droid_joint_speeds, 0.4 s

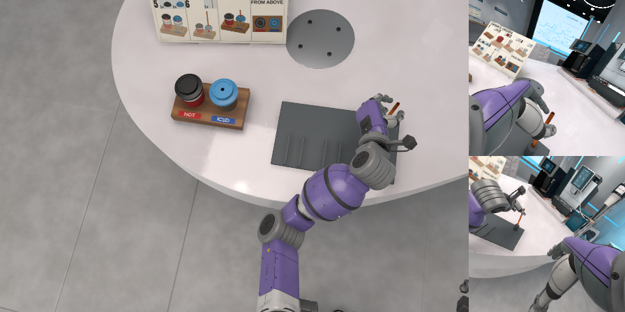R joints 155 47 -76 137 -81 105 -81, 355 -119 249, 0 0 -100, 99 -16 0, 96, tips 15 -12 123, 21 106 124, 4 106 125, -13 107 122. L joints 81 13 -32 102 6 -83 100, 679 42 162, 58 -59 -56, -71 -71 0, 14, tips 15 -26 125, 15 -67 125, 6 -44 75, -10 -40 66. Torso joints 386. Base. Camera 267 236 997, 24 18 -95, 24 -96 -12

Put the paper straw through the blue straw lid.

[0.00, 0.00, 0.00, 0.00, 0.00, 0.00, 0.00, 0.00, 0.000, 0.000, 0.000, 0.000, 0.000, 0.000, 0.000, 0.000, 0.000, 0.000, 0.000, 0.000, 0.00, 0.00, 0.00, 0.00, 0.00, 0.00, 0.00, 0.96, 0.000, -0.017, -0.003, 0.001, 0.015, 0.000, 0.000, 0.000, 0.000, 0.000, 0.000, 0.000, 0.000, 0.000, 0.000, 0.000]
